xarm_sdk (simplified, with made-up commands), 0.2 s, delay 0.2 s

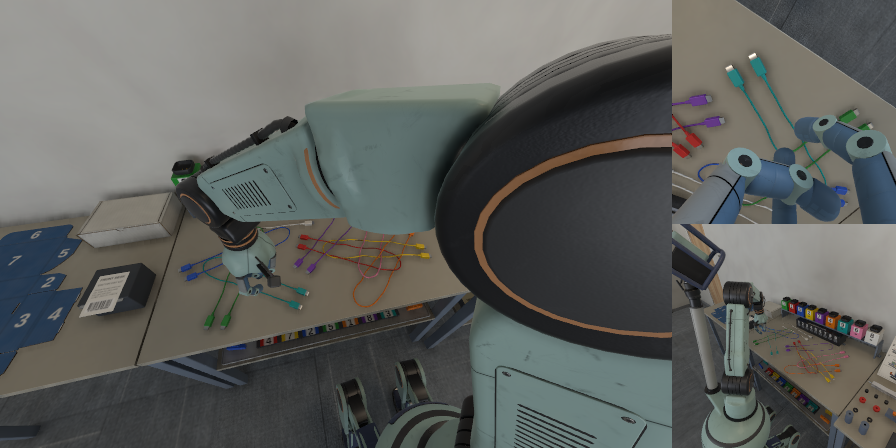R 329 294 187, 0 0 -100, 0 100 0, 26, tips 0 28 102, 15 9 147, -15 9 147. Base. Camera 59 191 644, 64 -16 -75, -24 -97 0
arm.set_servo_cartesian([329.5, 294.4, 187.2, 180.0, -0.2, 180.0])
arm.set_gripper_position(157)
arm.move_thumb(0.0, 27.9, 101.9)
arm.move_index(15.2, 9.1, 147.1)
arm.move_middle(-15.2, 9.1, 147.1)
base.move(0.0, 0.0, 0.0)

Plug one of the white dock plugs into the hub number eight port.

arm.set_servo_cartesian([329.6, 294.8, 186.8, 180.0, -0.3, 180.0])
arm.set_gripper_position(155)
arm.move_thumb(0.0, 27.9, 101.5)
arm.move_index(14.8, 9.0, 147.0)
arm.move_middle(-14.8, 9.0, 147.0)
base.move(55.7, -57.9, -1.0)
